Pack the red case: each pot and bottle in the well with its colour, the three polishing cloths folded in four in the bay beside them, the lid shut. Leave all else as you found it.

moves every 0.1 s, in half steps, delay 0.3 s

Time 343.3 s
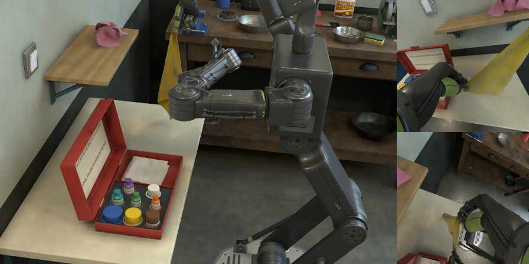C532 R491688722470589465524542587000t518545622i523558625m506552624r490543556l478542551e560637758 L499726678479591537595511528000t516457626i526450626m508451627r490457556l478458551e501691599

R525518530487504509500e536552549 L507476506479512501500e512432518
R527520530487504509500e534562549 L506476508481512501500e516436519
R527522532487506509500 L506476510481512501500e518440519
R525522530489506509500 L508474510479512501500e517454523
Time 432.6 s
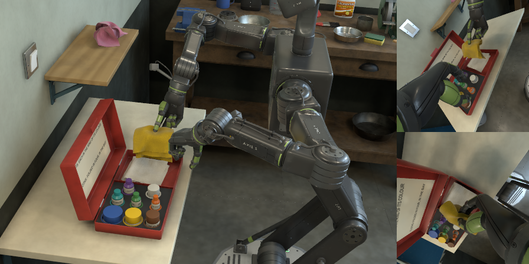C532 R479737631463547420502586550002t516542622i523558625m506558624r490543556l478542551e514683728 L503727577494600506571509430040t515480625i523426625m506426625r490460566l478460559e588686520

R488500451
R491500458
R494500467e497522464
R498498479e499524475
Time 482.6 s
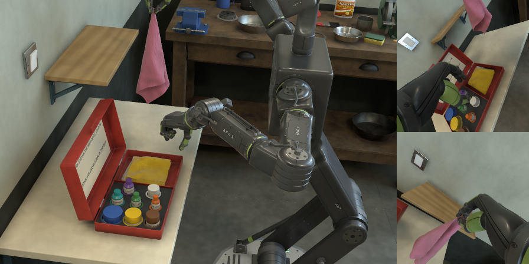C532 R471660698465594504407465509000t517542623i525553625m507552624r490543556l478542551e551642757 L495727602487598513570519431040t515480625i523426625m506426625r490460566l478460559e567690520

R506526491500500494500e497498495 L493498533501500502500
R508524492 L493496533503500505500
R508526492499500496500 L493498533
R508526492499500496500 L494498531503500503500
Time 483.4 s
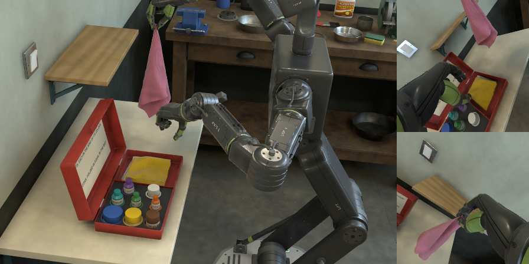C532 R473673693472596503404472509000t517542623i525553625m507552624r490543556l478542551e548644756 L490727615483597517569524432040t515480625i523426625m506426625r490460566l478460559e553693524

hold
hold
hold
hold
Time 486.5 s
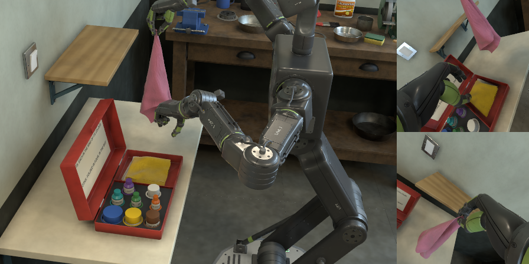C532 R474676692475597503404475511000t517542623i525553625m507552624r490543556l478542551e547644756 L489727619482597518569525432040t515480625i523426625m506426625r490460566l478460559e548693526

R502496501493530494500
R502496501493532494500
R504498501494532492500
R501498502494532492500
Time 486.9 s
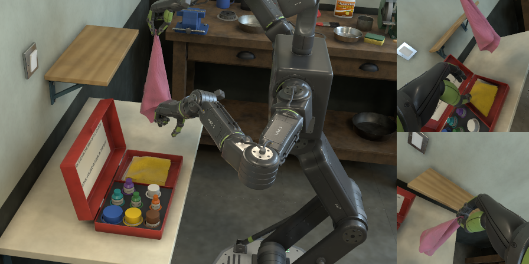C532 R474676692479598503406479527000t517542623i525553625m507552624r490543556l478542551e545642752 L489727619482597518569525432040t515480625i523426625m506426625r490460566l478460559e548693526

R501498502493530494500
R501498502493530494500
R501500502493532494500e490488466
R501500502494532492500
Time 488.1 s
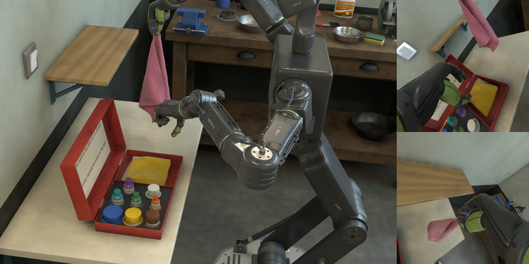C532 R474676692495600499443498582000t517542623i525553625m507552624r490543556l478542551e539635731 L489727619482597518569525432040t515480625i523426625m506426625r490460566l478460559e548693526

R501500504493532494500
R503498505493530494500
R503498503493530494500
R503498503494530498500
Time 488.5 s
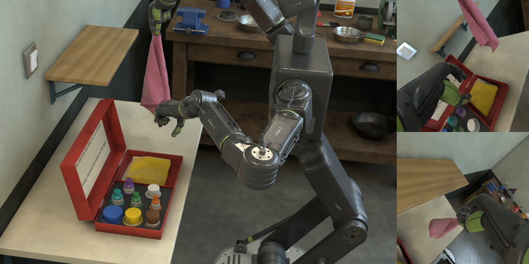C532 R474676692499600495464504593000t517542623i525553625m507552624r490543556l478542551e538633724 L489727619482597518569525432040t515480625i523426625m506426625r490460566l478460559e548693526

R503498503496528501500
R503498503496528501500
R503498503496528501500
R503500503496526501500e498500485
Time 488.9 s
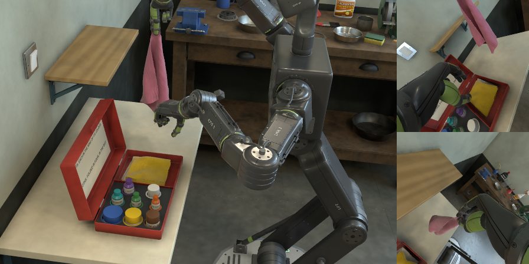C532 R474676692500600490489510599000t517542623i525553625m507552624r490543556l478542551e535635720 L489727619482597518569525432040t515480625i523426625m506426625r490460566l478460559e548693526

R505500503495526503500e503494482
R505496503495528503500e503494480
R505496503496528501500e501496480
R503498503496528501500e501496480
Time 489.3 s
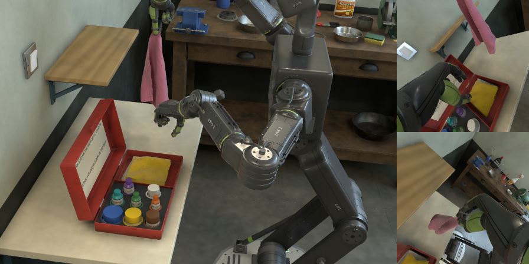C532 R474676692498599488507512599000t517542623i525553625m507552624r490543556l478542551e534635717 L489727619482597518569525432040t515480625i523426625m506426625r490460566l478460559e548693526

R503500503495528503500e501498480
R503498503495526503500e501498482
R503496503495526503500e501498482
R503498503495528503500e501498482
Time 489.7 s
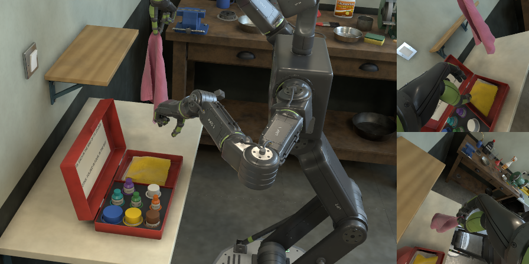C532 R474676692493599485529516594000t517542623i525553625m507552624r490543556l478542551e535634714 L489727619482597518569525432040t515480625i523426625m506426625r490460566l478460559e548693526

R506500502494528500500e499500481
R506498502494528500500e499500481
R503498503495528503500
R503498503495526503500e500502485
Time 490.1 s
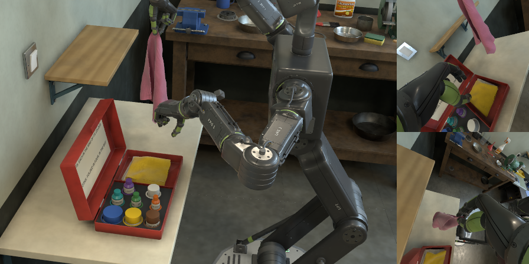C532 R474676692488598483548520586000t517542623i525553625m507552624r490543556l478542551e536633710 L489727619482597518569525432040t515480625i523426625m506426625r490460566l478460559e548693526

R505500503496526501500
R506498502496524501500e500500485
R505500503496520501500
R503498503498514501500
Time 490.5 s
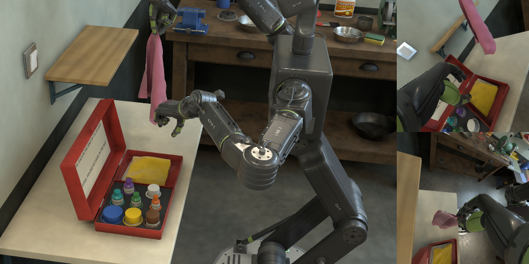C532 R474676692484597482562523575000t517542623i525553625m507552624r490543556l478542551e536633707 L489727619482597518569525432040t515480625i523426625m506426625r490460566l478460559e548693526

R503500503499510502500
hold
hold
hold
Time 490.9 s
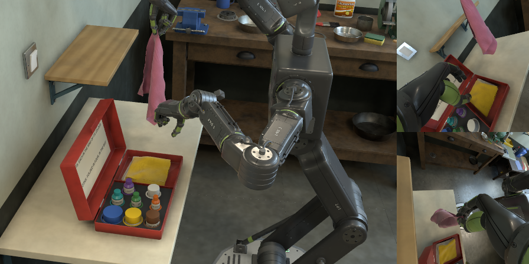C532 R474676692481597483573526564000t517542623i525553625m507552624r490543556l478542551e536633706 L489727619482597518569525432040t515480625i523426625m506426625r490460566l478460559e548693526

hold
hold
R503496503
hold
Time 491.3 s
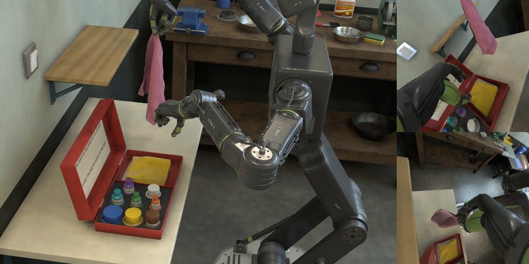C532 R474677692480597483573526563000t517542623i525553625m507552624r490543556l478542551e536633706 L489727619482597518569525432040t515480625i523426625m506426625r490460566l478460559e548693526

hold
hold
hold
hold
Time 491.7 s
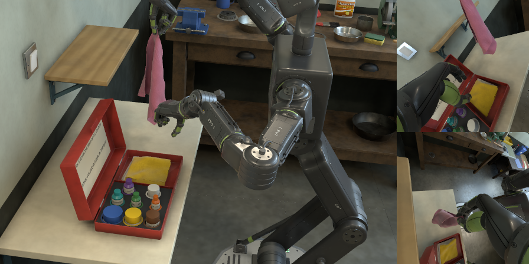C532 R474676692480597483573526563000t517542623i525553625m507552624r490543556l478542551e536633706 L489727619482597518569525432040t515480625i523426625m506426625r490460566l478460559e548693526

hold
hold
hold
hold
hold
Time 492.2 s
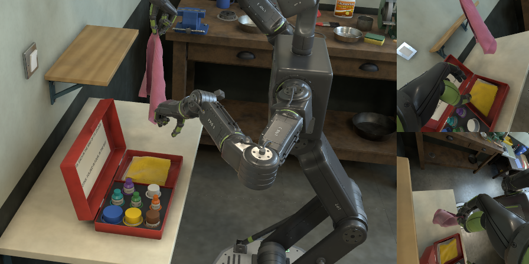C532 R474676692480597483573526563000t517542623i525553625m507552624r490543556l478542551e536633706 L489727619482597518569525432040t515480625i523426625m506426625r490460566l478460559e548693526

hold
hold
hold
hold
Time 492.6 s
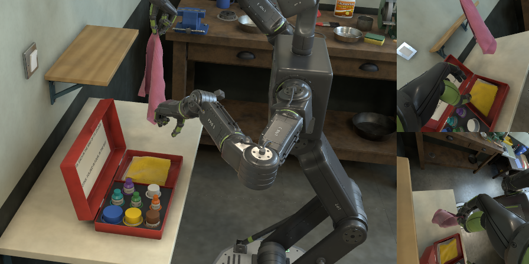C532 R474676692480597483573526563000t517542623i525553625m507552624r490543556l478542551e536633706 L489727619482597518569525432040t515480625i523426625m506426625r490460566l478460559e548693526

hold
hold
hold
hold
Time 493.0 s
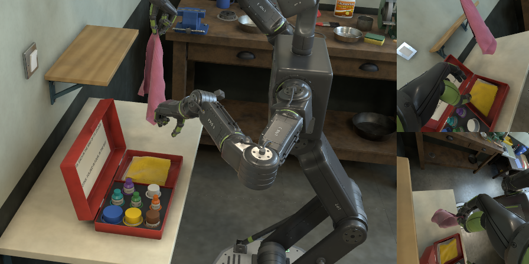C532 R474676692480597483573526563000t517542623i525553625m507552624r490543556l478542551e536633706 L489727619482597518569525432040t515480625i523426625m506426625r490460566l478460559e548693526

hold
hold
hold
hold
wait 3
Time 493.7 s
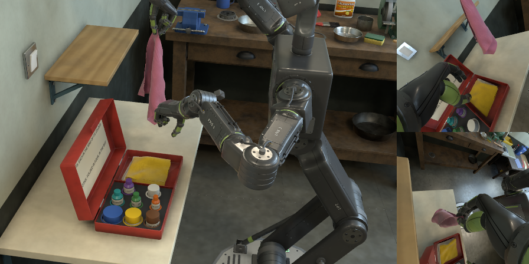C532 R474676692480597483573526563000t517542623i525553625m507552624r490543556l478542551e536633706 L489727619482597518569525432040t515480625i523426625m506426625r490460566l478460559e548693526

hold
hold
hold
R504498501500498500500
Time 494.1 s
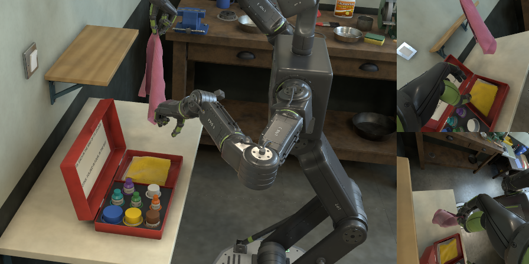C532 R474676692480597483573526563000t517542623i525553625m507552624r490543556l478542551e536633706 L489727619482597518569525432040t515480625i523426625m506426625r490460566l478460559e548693526

R501498502500496500500
R501498502500492500500
R501498502500488500500
R503496503500484500500e497504510
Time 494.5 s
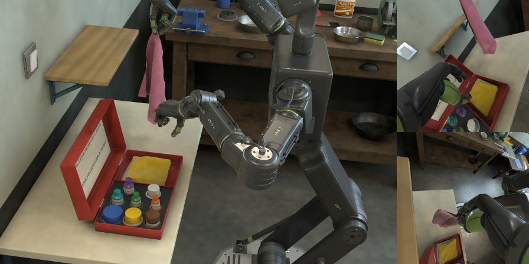C532 R474676692481597483573526564000t517542623i525553625m507552624r490543556l478542551e536633706 L489727619482597518569525432040t515480625i523426625m506426625r490460566l478460559e548693526

R503496503498482499500
R503498505498480499500e495506519
R501500502500480500500e494506521
R501500502500480500500
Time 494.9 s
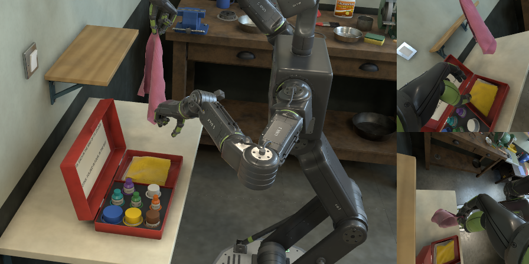C532 R474676692482597482567526569000t517542623i525553625m507552624r490543556l478542551e536633707 L489727619482597518569525432040t515480625i523426625m506426625r490460566l478460559e548693526

R501498502500480500500e497502512
R503498503500480500500
R503498503500482500500e495506517
R503498503499482502500
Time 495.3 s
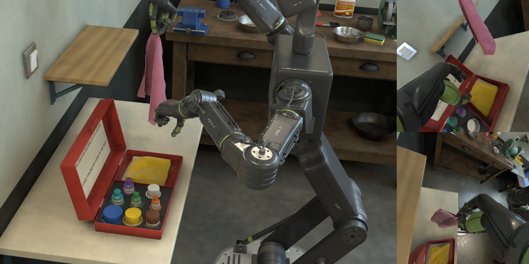C532 R474676692486597478555526580000t517542623i525553625m507552624r490543556l478542551e535633711 L489727619482597518569525432040t515480625i523426625m506426625r490460566l478460559e548693526

R501498504500480500500
R501498502500480500500
R502498501500480500500
R503498503500480500500
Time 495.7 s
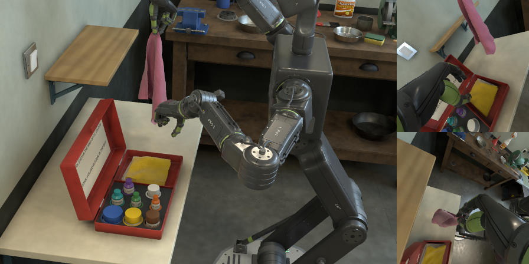C532 R474676692489597476543526586000t517542623i525553625m507552624r490543556l478542551e535634714 L489727619482597518569525432040t515480625i523426625m506426625r490460566l478460559e548693526

R503498503500482500500
R501498502499482502500
R501498502499480502500
R503498503500482500500
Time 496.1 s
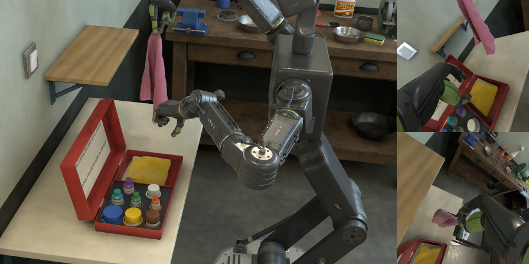C532 R474676692493597475530526592000t517542623i525553625m507552624r490543556l478542551e536633716 L489727619482597518569525432040t515480625i523426625m506426625r490460566l478460559e548693526

R503498503500486500500
R501498502500490500500
R501498502500494500500
hold
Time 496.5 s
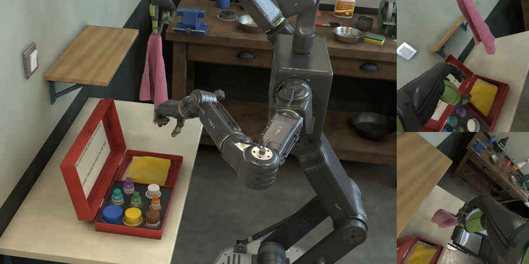C532 R474676692496597474517526595000t517542623i525553625m507552624r490543556l478542551e537632718 L489727619482597518569525432040t515480625i523426625m506426625r490460566l478460559e548693526

hold
hold
hold
hold
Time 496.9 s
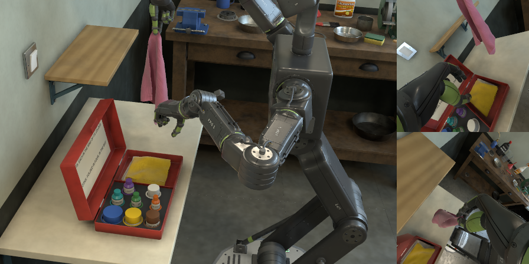C532 R473676692497597474513526596000t517542623i525553625m507552624r490543556l478542551e537632718 L489727619482597518569525432040t515480625i523426625m506426625r490460566l478460559e548693526

R505500503
hold
hold
hold
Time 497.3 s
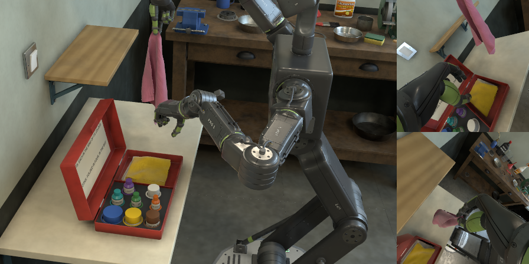C532 R474676692497597474513526596000t517542623i525553625m507552624r490543556l478542551e537632718 L489727619482597518569525432040t515480625i523426625m506426625r490460566l478460559e548693526

hold
hold
hold
hold
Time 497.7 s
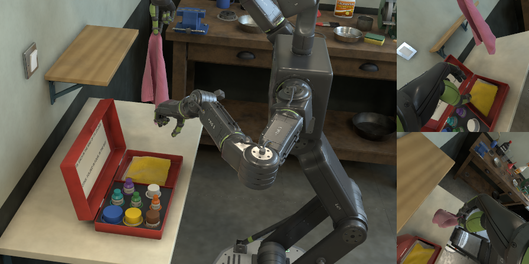C532 R474676692497597474513526596000t517542623i525553625m507552624r490543556l478542551e537632719 L489727619482597518569525432040t515480625i523426625m506426625r490460566l478460559e548693526

hold
hold
hold
hold
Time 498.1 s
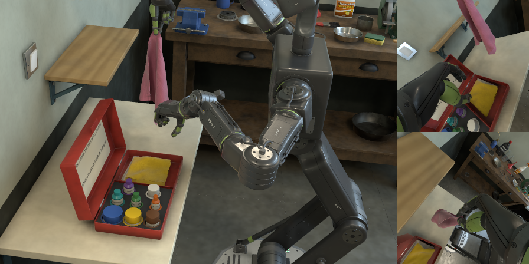C532 R474676692497597474513526596000t517542623i525553625m507552624r490543556l478542551e537632719 L489727619482597518569525432040t515480625i523426625m506426625r490460566l478460559e548693526

hold
hold
hold
hold
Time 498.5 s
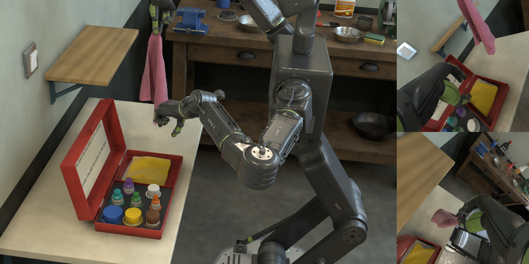C532 R474676692497597474513526596000t517542623i525553625m507552624r490543556l478542551e537632719 L489727619482597518569525432040t515480625i523426625m506426625r490460566l478460559e548693526

hold
hold
hold
hold
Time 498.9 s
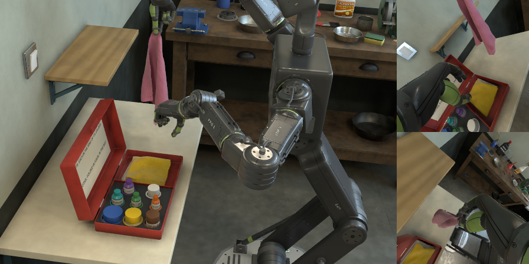C532 R474676692497597474513526596000t517542623i525553625m507552624r490543556l478542551e537632719 L489727619482597518569525432040t515480625i523426625m506426625r490460566l478460559e548693526

hold
hold
L501496504504498501500t500502500i500498500m500498500
L498496508506494500500t500503500i500497500m500497500
L497496512511490499500t500503500
